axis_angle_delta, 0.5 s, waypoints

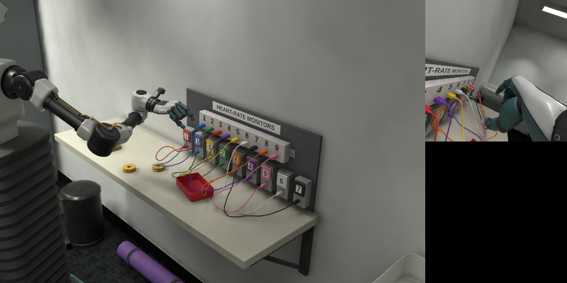R 323 -662 1151, 5 -71 -70, -30 -68 67, 40, tips 15 9 124, 15 84 125, 7 44 74, -10 40 66, -21 39 60. Base. Camera -1238 -1391 1829, 85 34 -41, 37 -93 1

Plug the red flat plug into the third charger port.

position: -1.8 0.9 0.5; rotation: -0.84 0.45 -0.29 5.6; gripper: 4.0; thumb: 0.0 0.0 0.0; index: 0.0 0.0 0.0; middle: 0.0 0.0 0.0; ring: 0.0 0.0 -0.1; little: 0.0 0.0 0.0
base: 0.0 0.0 0.0
